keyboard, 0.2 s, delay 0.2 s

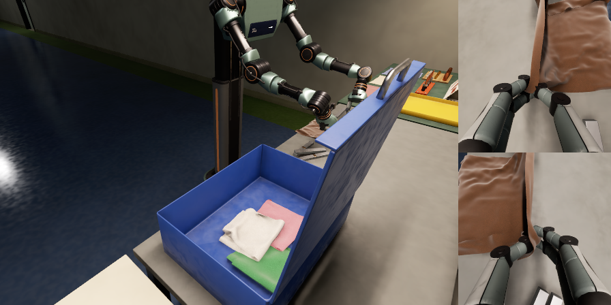R 476 588 1097, 49 79 36, 74 -16 -66, 0, tips 0 0 143, 12 4 147, -12 3 148. L 629 587 1265, -31 79 -53, -73 16 67, 0, tips 0 -10 140, 12 3 144, -12 4 143. Base. Camera 1458, 0 54 84, 100 0 0

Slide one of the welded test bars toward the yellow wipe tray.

R> d1 f1 s1 L> d1 f1 s1
